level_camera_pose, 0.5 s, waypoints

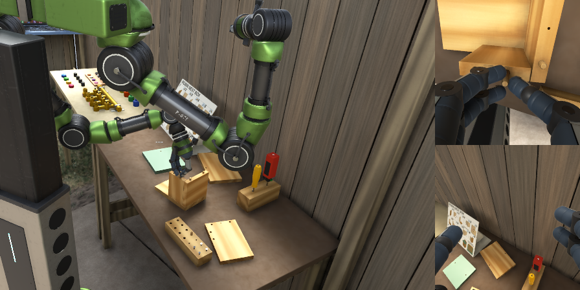R 140 208 1081, 29 33 90, 95 2 -31, 96, tips 0 -57 145, 12 56 146, -12 56 147. L -62 766 1146, -1 100 6, 74 4 -67, 1, tips 0 9 146, 12 -10 147, -12 -8 146. Base. Camera 1781, 5 48 88, 99 -11 0
R535552520529533590595502469096t500500500i500500500m500500500 L484692536499600506574504433001t500500500i500500500m500500500 B500500500

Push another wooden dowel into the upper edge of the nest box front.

R535552520529533590595502469097t500499500i500501500m500501500 L484692536499600506574504433013t500507500i500495500m500494501 B500500501
